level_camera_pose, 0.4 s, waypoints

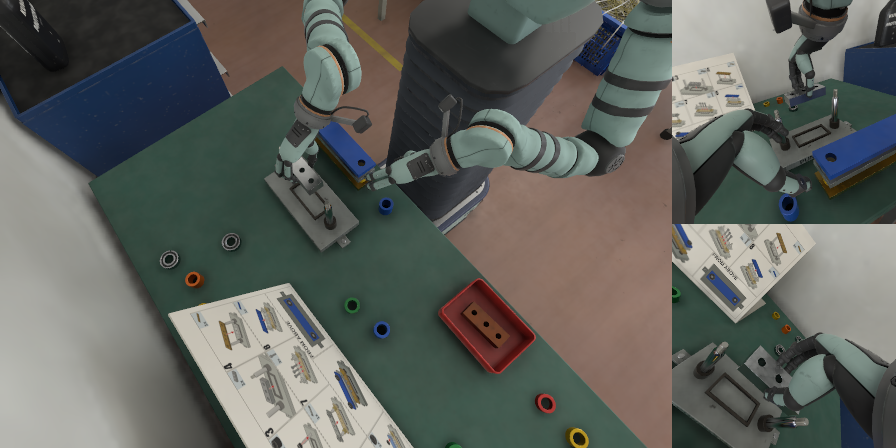R -93 577 336, 0 100 0, -79 0 -61, 28, tips 12 18 104, 20 59 105, 4 59 105. L 67 594 340, -40 82 40, 79 9 60, 60, tips 13 -3 104, 20 -75 105, 5 -75 106. Base. Camera 1560, -4 93 36, 100 5 0
R477644334500600500421500439028t500500500i500500500m500500500 L517649335460582540579509560060t500500500i500500500m500500500 B500500500

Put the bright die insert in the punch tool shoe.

R477664334500600500421500439013t504534486i498483494m500484493 Li500499501
